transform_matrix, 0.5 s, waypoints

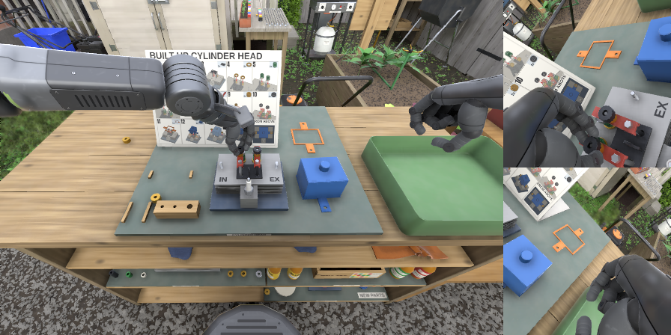R 369 -326 248, 0 -1 -100, 97 26 -1, 9, tips 17 29 107, 18 64 108, 6 44 74, -10 40 66, -21 39 59. L 462 27 147, 0 0 -100, -80 60 0, 14, tips 16 -31 124, 23 -59 125, 6 -60 126, -10 -42 57, -22 -41 52. Base. Head 0 45. Camera 72 -2 495, 68 0 -73, 0 -100 0
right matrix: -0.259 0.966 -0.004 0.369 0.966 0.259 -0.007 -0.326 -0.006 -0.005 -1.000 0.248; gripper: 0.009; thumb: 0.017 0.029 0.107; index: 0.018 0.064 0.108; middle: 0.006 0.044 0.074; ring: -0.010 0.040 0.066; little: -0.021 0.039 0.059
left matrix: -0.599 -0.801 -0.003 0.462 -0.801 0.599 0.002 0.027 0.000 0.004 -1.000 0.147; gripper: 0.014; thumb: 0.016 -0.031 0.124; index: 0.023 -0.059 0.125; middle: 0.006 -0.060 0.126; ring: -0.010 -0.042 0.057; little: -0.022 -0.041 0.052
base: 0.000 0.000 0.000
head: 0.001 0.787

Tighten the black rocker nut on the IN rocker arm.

right matrix: -0.259 0.966 -0.003 0.369 0.966 0.259 -0.007 -0.327 -0.006 -0.005 -1.000 0.248; thumb: 0.018 0.030 0.107; middle: 0.006 0.043 0.073
left matrix: -0.990 -0.142 -0.002 0.462 -0.142 0.990 0.002 0.027 0.002 0.003 -1.000 0.147; gripper: 0.000; thumb: 0.014 -0.041 0.121; index: 0.023 -0.054 0.123; middle: 0.006 -0.054 0.123; ring: -0.010 -0.043 0.056; little: -0.021 -0.042 0.051
